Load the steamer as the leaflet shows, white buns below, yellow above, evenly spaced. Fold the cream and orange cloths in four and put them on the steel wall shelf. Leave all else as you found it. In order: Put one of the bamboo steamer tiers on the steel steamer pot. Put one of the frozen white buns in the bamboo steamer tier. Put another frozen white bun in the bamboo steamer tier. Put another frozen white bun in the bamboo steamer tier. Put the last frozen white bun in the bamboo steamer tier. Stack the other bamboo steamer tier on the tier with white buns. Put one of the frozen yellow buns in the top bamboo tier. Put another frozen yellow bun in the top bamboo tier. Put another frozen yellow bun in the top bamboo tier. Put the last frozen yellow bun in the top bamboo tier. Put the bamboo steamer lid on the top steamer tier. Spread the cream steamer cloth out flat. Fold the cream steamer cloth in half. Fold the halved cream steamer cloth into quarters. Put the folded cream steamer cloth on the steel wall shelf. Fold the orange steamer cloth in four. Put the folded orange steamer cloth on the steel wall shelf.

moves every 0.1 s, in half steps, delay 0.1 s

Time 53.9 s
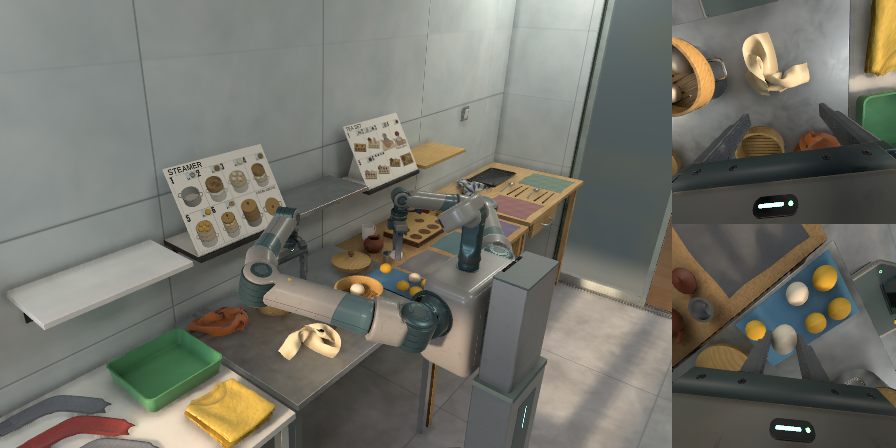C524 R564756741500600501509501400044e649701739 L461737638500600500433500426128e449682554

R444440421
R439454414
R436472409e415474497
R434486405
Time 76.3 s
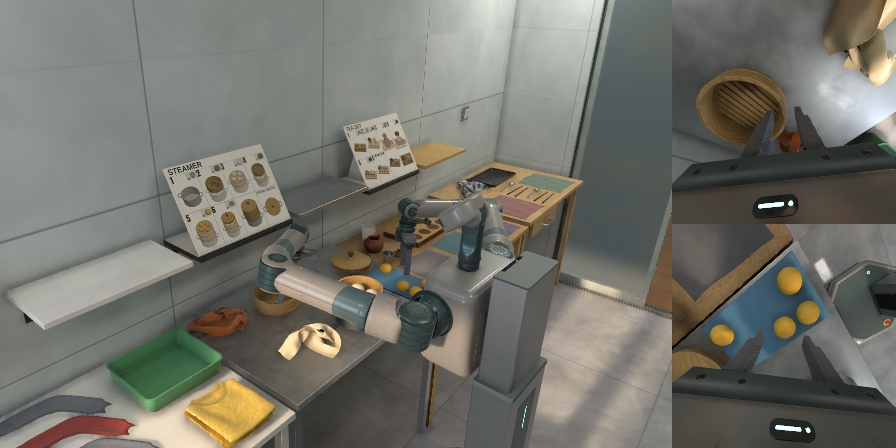C524 R572762723500600499509499400070e655704738 L449766671474597497509499400040e456693589

hold
hold
R499496496 L501496496
R498496494
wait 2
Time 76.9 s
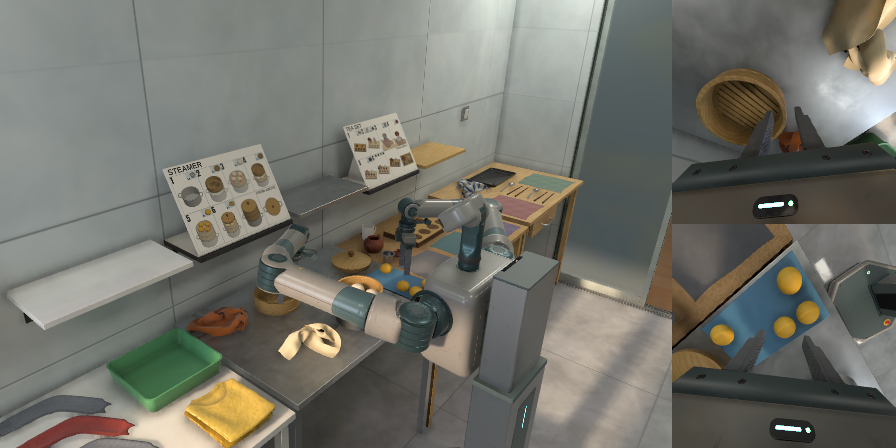C524 R572762723500600500509500400070e655704738 L449766671474596497509500400040e456693588

hold
L497508497
L494520495
L490538495
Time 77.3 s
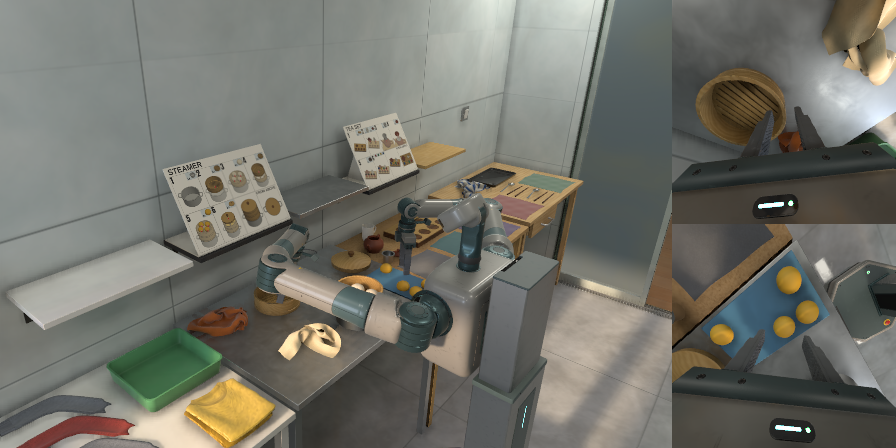C524 R572762722500600500509500400070e654704738 L449767671474596497509500400040e456693588

L486548496
L484552497502500499500
L484552497
L488542495
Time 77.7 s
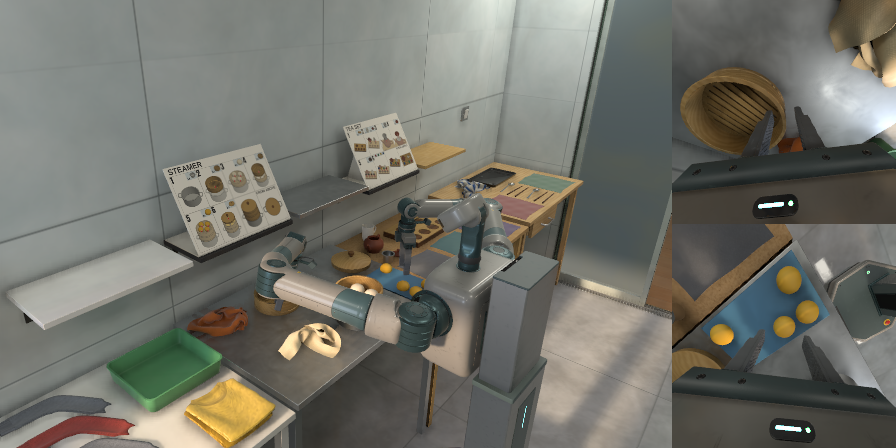C524 R571762722500600500509500400070e654704738 L446776671474597498509500400040e455699588

L491530497
L495516497
hold
hold
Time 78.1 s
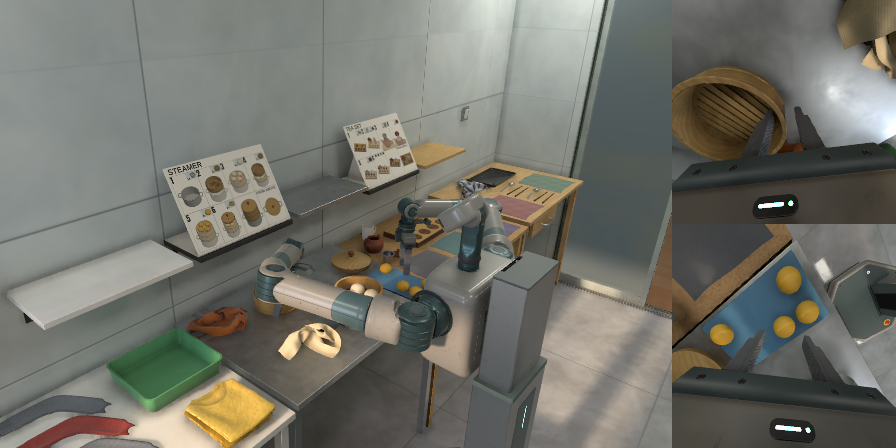C524 R571762722500600500509500400070e654704738 L445780671474597498509500400040e455701588

hold
L501498496500500500460
hold
hold
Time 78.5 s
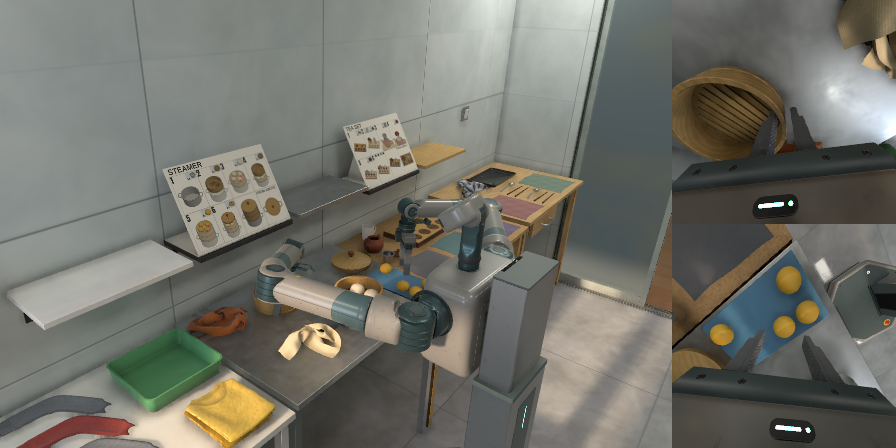C524 R571762722500600500509500400070e654704738 L445780671474597498509500400011e455701588

hold
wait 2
L501480497
L505460496
L510432493e503456495
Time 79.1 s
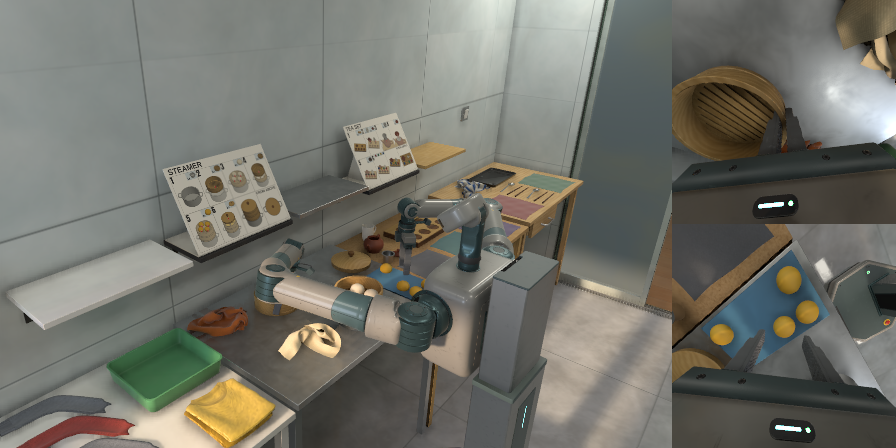C524 R571762722500600500509500400070e654704738 L445780670474597497509500400009e455701588

L520416490e503452495
L529408487e503448491
L539410484e504454492
L543412482e506452492
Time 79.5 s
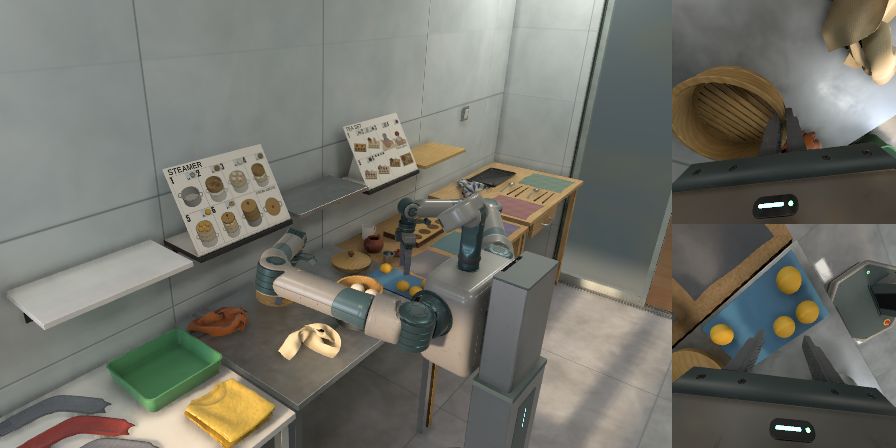C524 R571762722500600500509500400070e654704738 L449765669474597498509500400009e455691586

L547414483e508450491
L549414482
L551414482
L555420481
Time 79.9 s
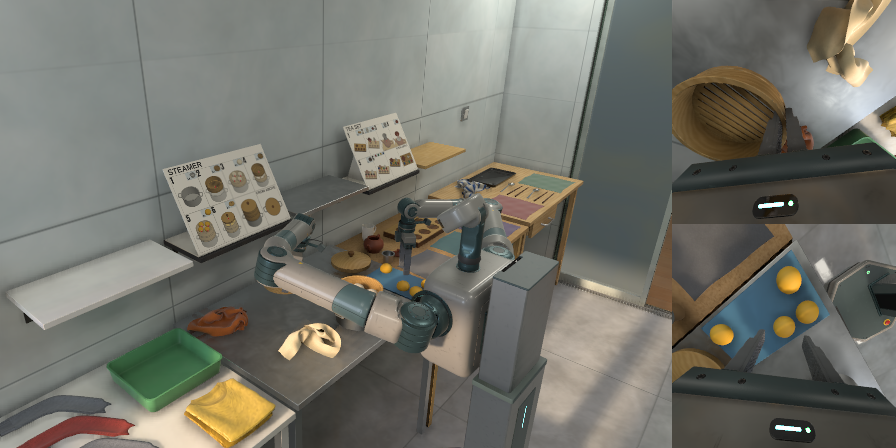C524 R571762722500600500509499400070e654704738 L456752667474597498509500400009e456684584

L560426479
L571442478
L580456475
L590474474
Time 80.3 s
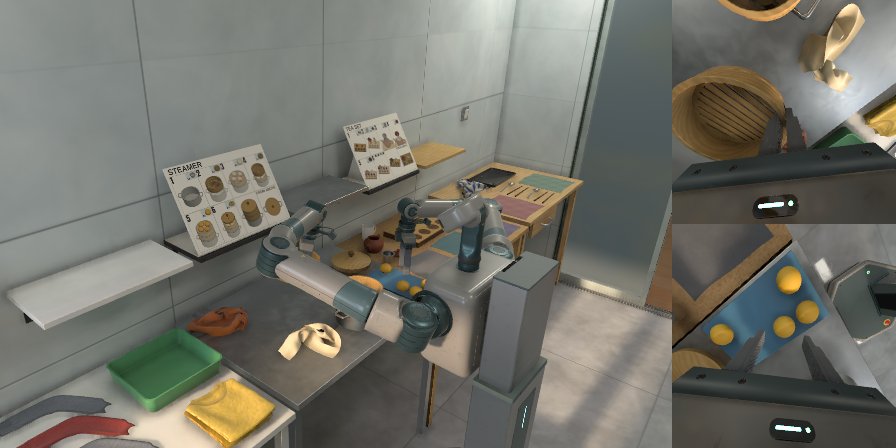C524 R571762722500600500509500400070e654704738 L466739663474597498509500400009e458676583

L592486473
L594496472
L594498472
L596498472e517482522
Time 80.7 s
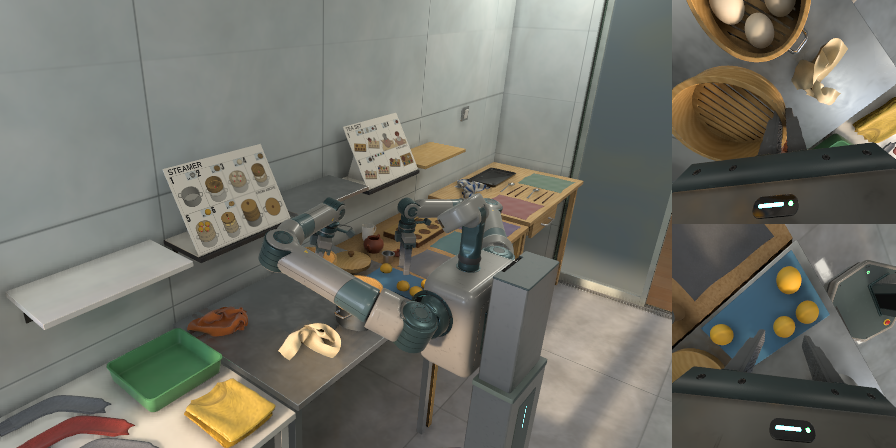C524 R571762722500600500509500400070e654704738 L482737659474596498509500400009e460672585

L594498472e520480525
L594498472e522480529
L595498474e523484533
L594500472e526484536
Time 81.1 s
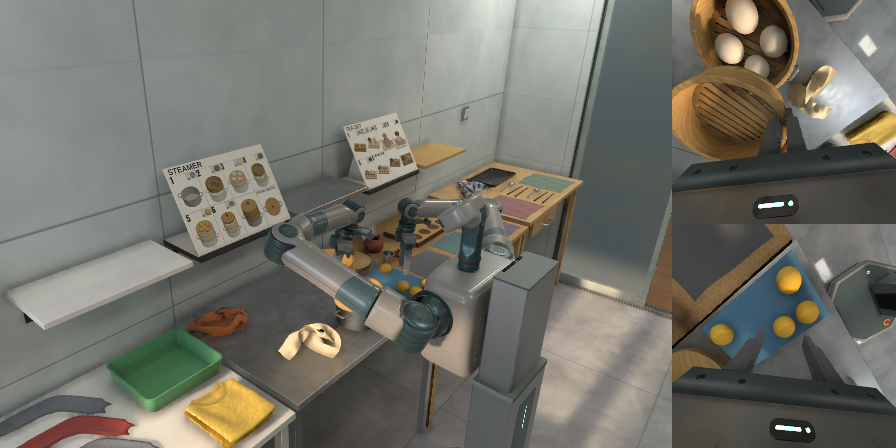C524 R572762722500600500509500400070e654704738 L498737655474596498509500400009e464668589

L592504473e529486539
L585510475
L574516476
L559518481
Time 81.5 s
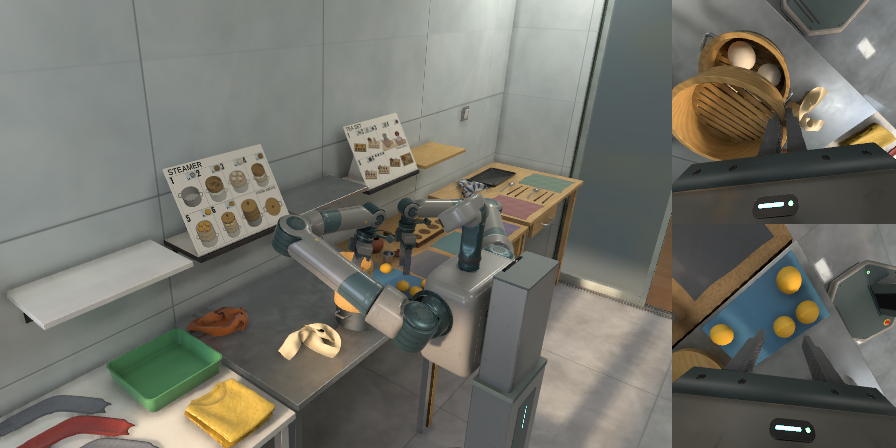C524 R572762722500600500509500400070e654704738 L516738650474596498509500400009e470665597

L543516484
L524510490
hold
hold
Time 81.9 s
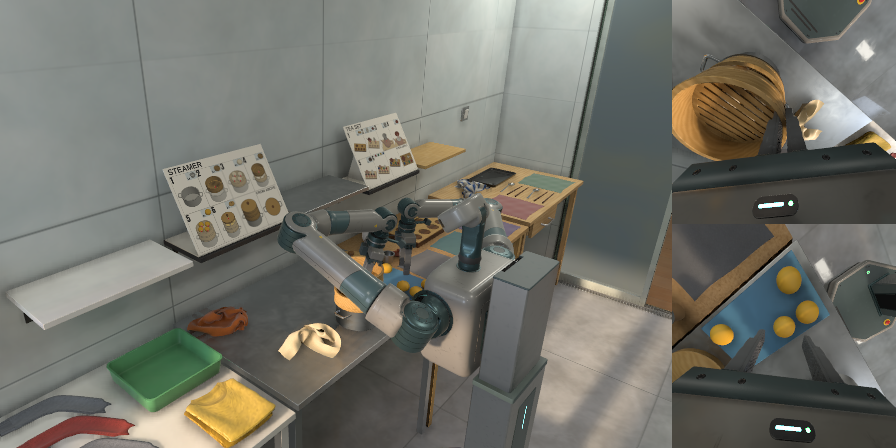C524 R571762722500600500509500400070e654704738 L523741648474597497509500400009e472665600

L501498497
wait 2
L501500497
L501506497503502501500
L501510497
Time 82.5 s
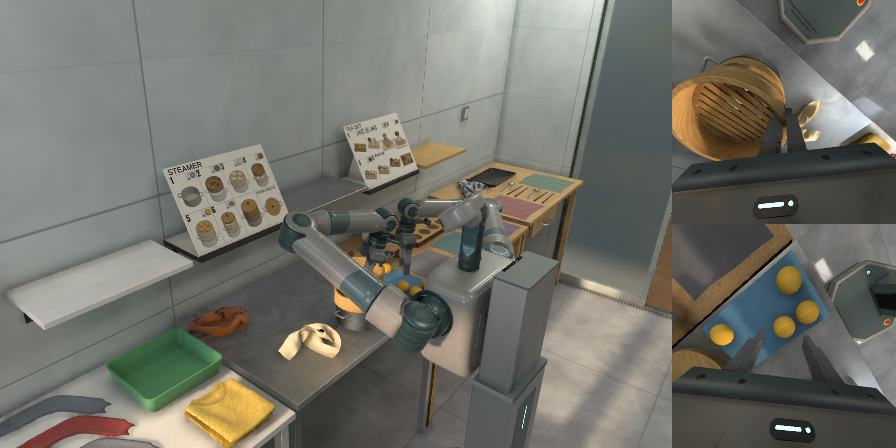C524 R571762722500600500509500400070e654704738 L523741648474597497509500400009e472665601

L499510498
L499510498
L499510498
L499510498
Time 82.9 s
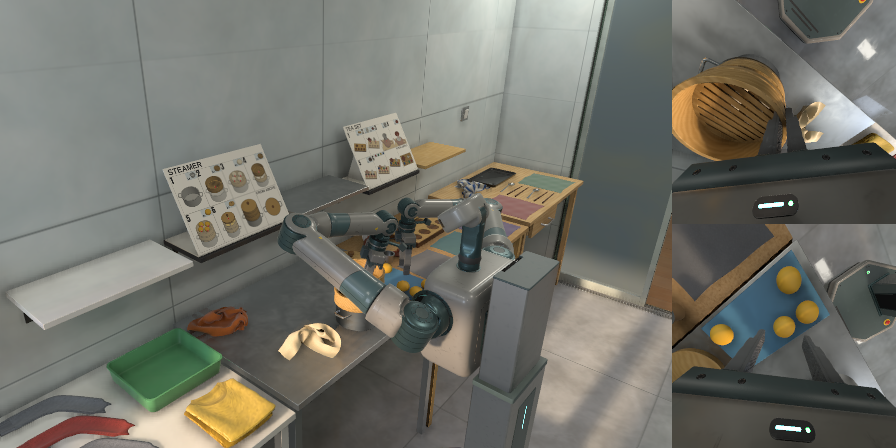C524 R571762722500600500509500400070e654704738 L523744648474597498508500400009e472667601

L499510498
L501510496
L501510496
L501510497
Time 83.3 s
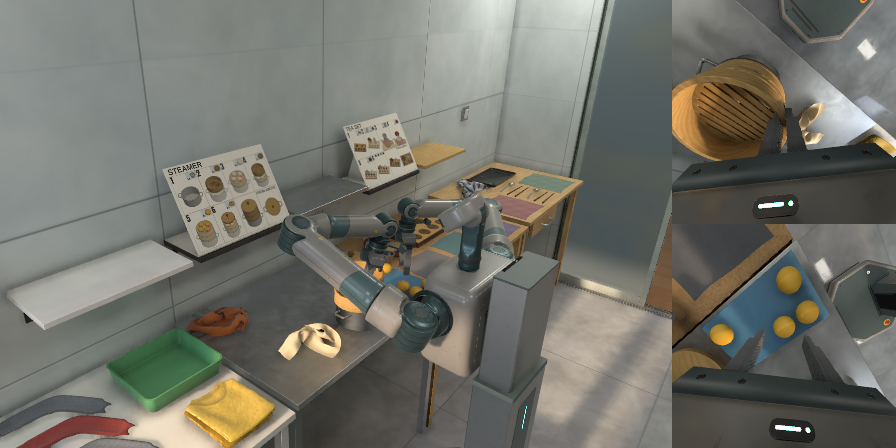C524 R571762722500600500509500400070e654704738 L523746648474596498508500400009e472668602

L499510498
L499510498
L501496497
L501492497
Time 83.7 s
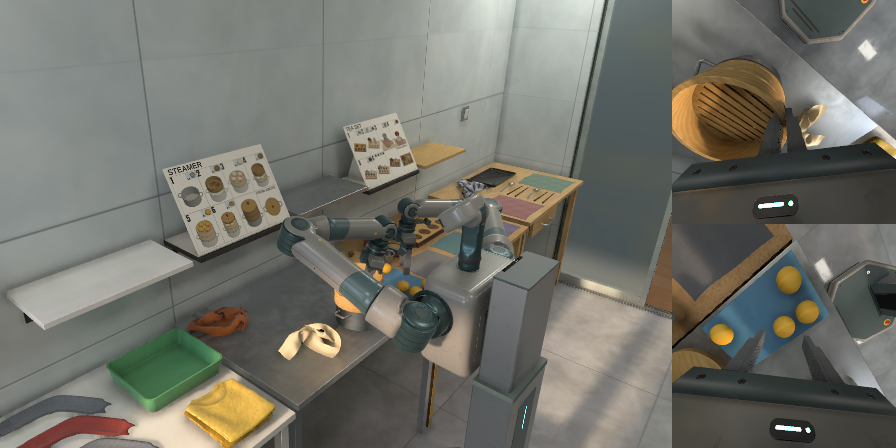C524 R571762722500600500509500400070e654704738 L523748648474597498508500400009e471669602

hold
hold
hold
hold
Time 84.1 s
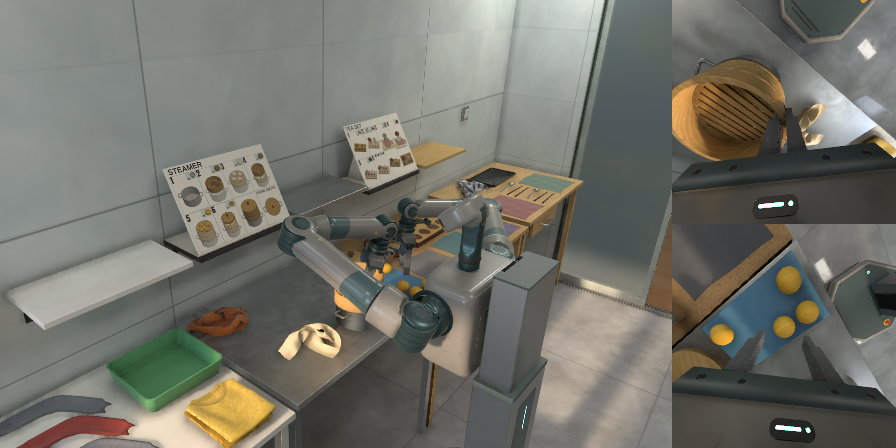C524 R572762722500600500509500400070e654704738 L523747648474596498508500400009e471669602

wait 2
L501500497
L501502497
L501504497
L499504498
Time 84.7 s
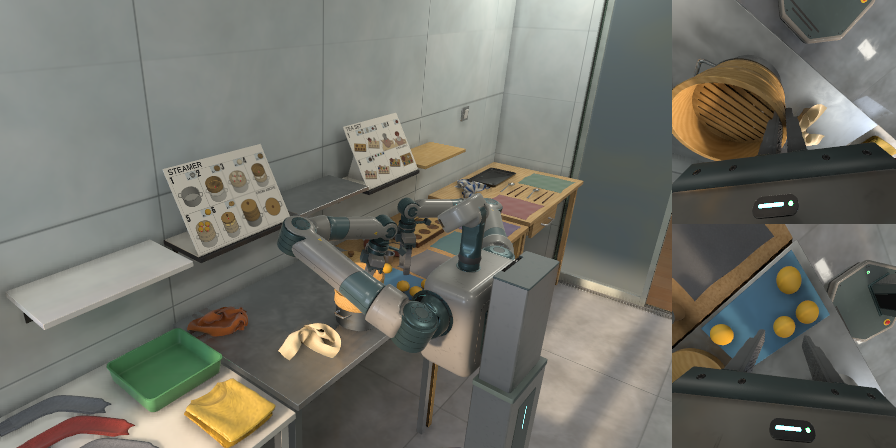C524 R571762722500600500509500400070e654704738 L523747648474596498508500400009e471669602

L499504498
L499504498
L501504497
L501504496
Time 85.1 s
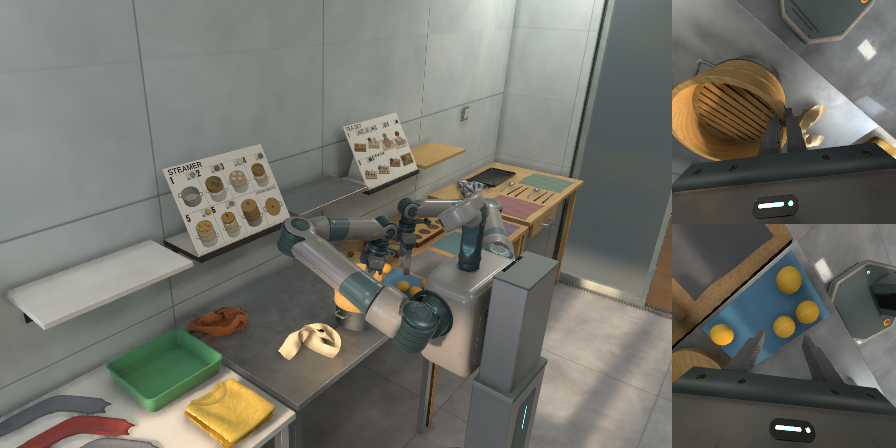C524 R571762722500600500509500400070e654704738 L523748648474597498508500400009e471670602

L501498497
hold
L501498497500500500500
hold
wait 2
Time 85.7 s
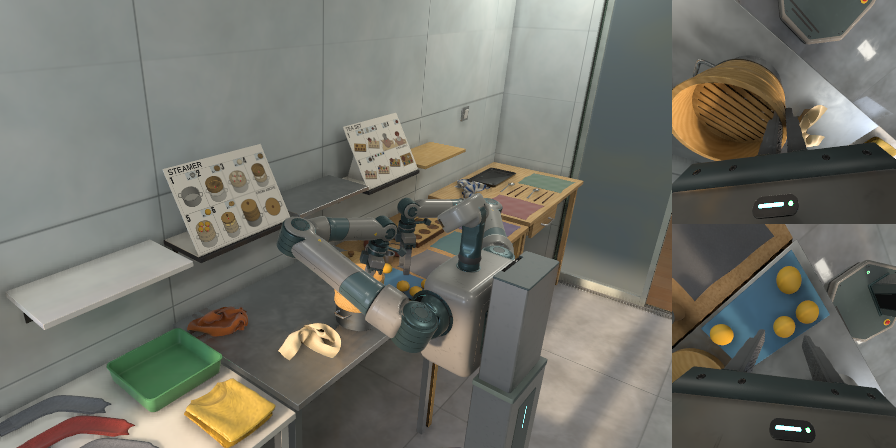C524 R571762722500600500509500400070e654704738 L523748648474597498508500400009e471670602

L499498498500500500521
hold
hold
hold
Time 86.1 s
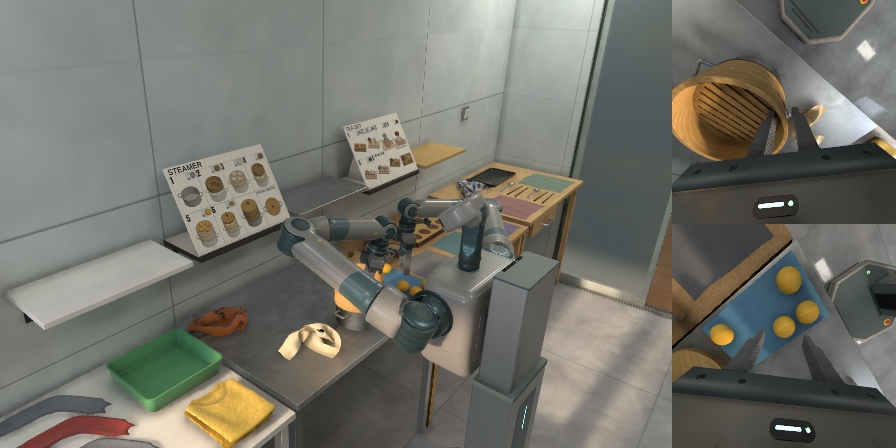C524 R571762722500600500509500400070e654704738 L523748648474597498508500400030e471670603

hold
L501500496
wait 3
L503488497
L506476498
L510462499
L512454498
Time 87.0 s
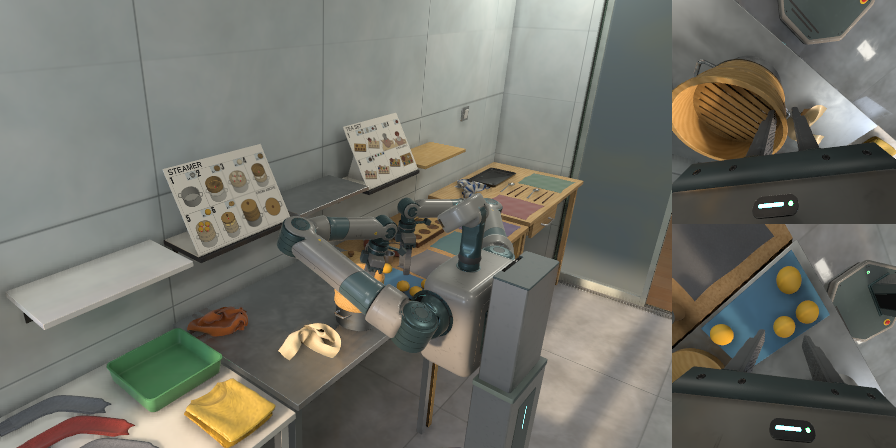C524 R571762722500600500509500400070e654704738 L524747648474597498508500400030e471669602

L512450498
L512450498
L510458499
L510470497
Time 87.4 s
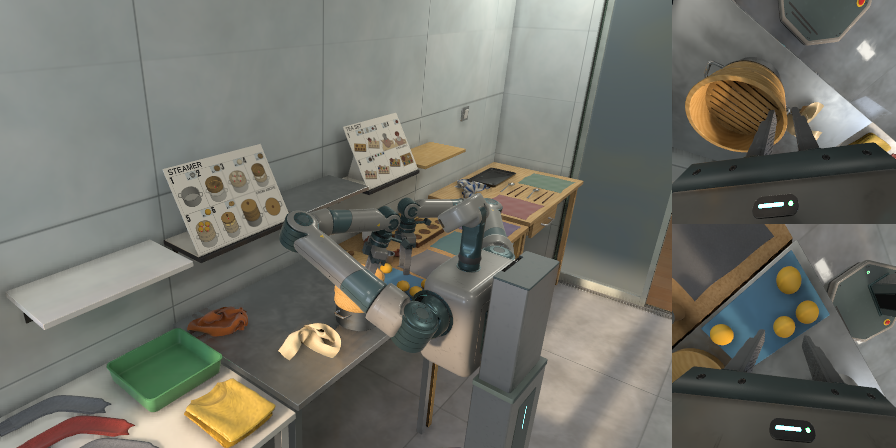C524 R571762722500600500509500400070e654704738 L526739648474597498508500400030e473664602

L506482498
hold
hold
hold
